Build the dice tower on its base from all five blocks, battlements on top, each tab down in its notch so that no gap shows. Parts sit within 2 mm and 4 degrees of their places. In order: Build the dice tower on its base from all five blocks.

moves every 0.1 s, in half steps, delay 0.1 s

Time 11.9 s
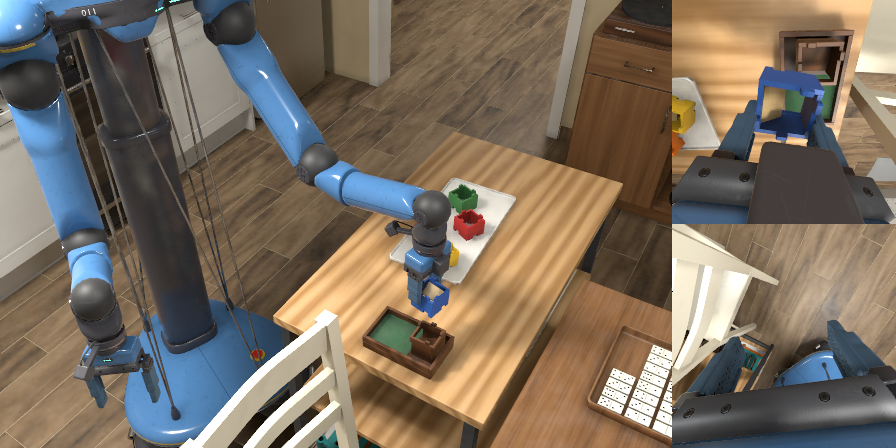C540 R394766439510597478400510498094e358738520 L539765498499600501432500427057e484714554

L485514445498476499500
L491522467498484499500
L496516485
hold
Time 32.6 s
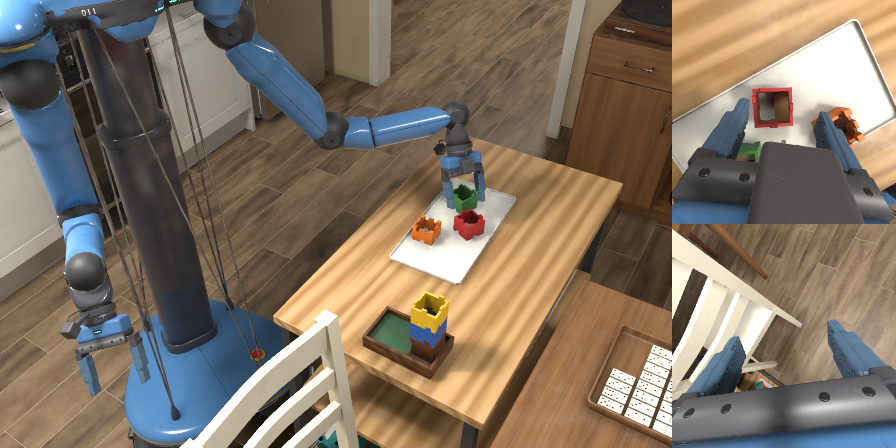C540 R388765446523579443403524493094e345741550 L578776594514590459406500467077e491725606

L497514605508476503500
L494514599506478502500
L496510585506482502500
L495508565505486503500
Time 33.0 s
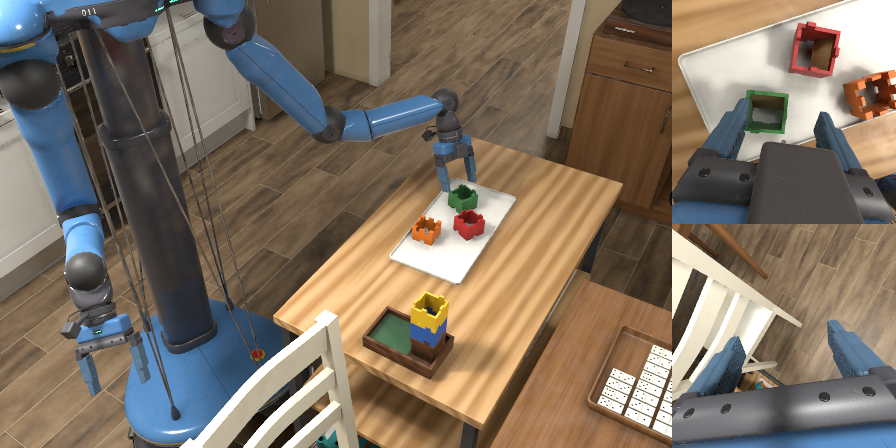C540 R388765446523579443403524493094e345741550 L577779619520592467414500449077e489725615

L497502535503492502500
L500500510
hold
hold
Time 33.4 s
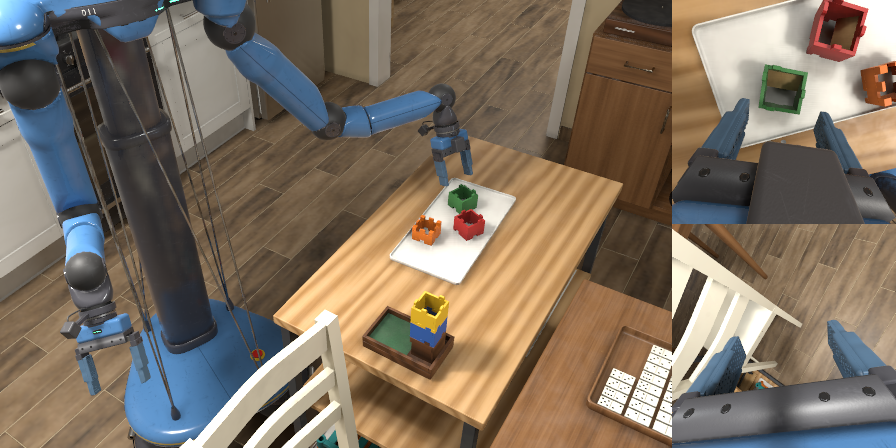C540 R388765446523579443403524493094e345741550 L577779623520593468416500446077e489724617

hold
hold
L511516488
L520532475
L522542472
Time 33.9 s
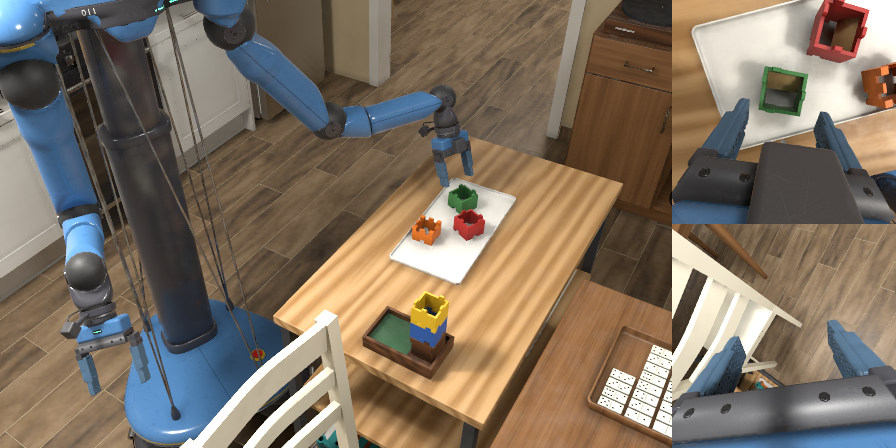C540 R388765446523579443403524493094e345741550 L579782621520593468416500446077e491723616

L518544474
L514538480
L508530489
L503516495
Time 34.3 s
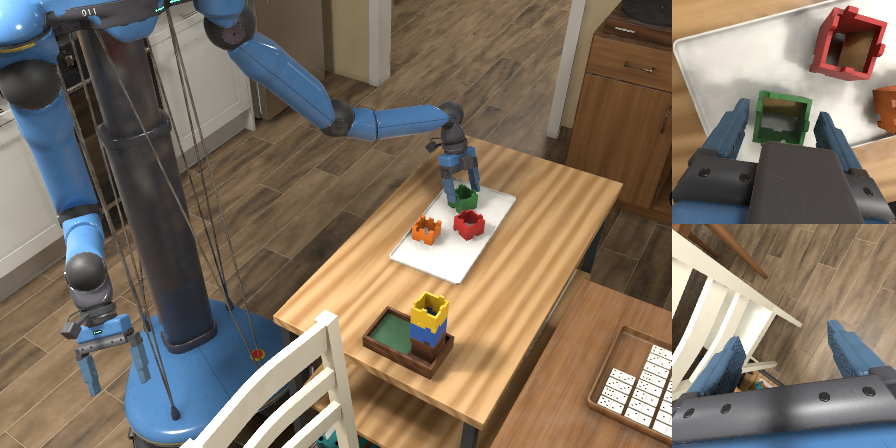C540 R388765446523579443403524493094e345741550 L582791616520593469416499446077e495720615

hold
hold
L498500499498498499460
L498500499498498499460
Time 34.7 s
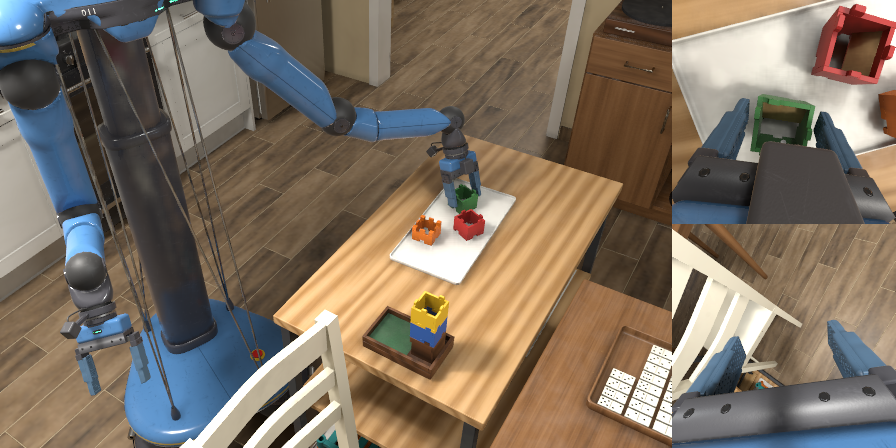C540 R388765446523579443403524493094e345741550 L583792616520593469416500446077e496720615

L499498502500500500460
hold
L500498500500500500460
L500500500500500500490
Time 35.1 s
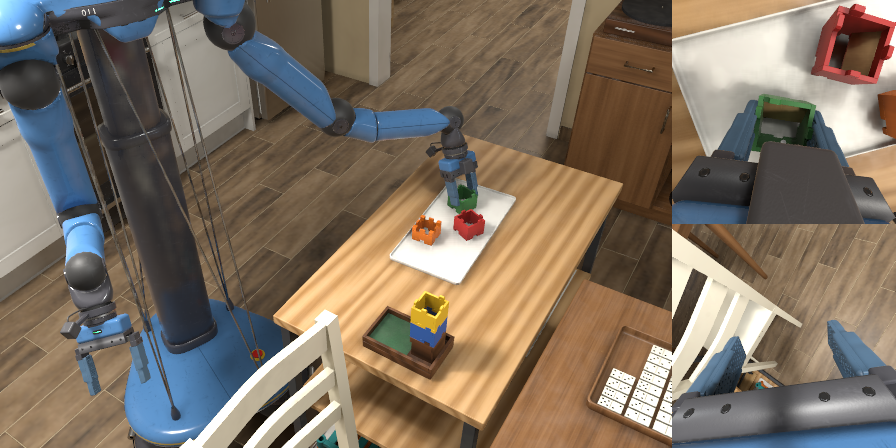C540 R388765446523579443403524493094e345741550 L582792616520593468416500445057e495720615

L500500500500500500490
L500500500500500500490
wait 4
L501470498500494500500
L501438496500486500500
L497420480500476500500
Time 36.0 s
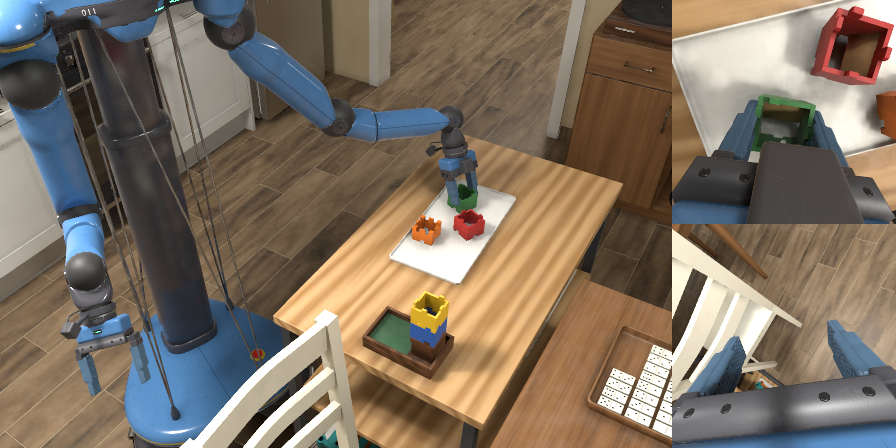C540 R388765446523579443403524493094e345741550 L583790616521593469417500444057e494721614

L492414463500468500500
L490422441500464500500
L487436425499462502500
L485450414499462502500
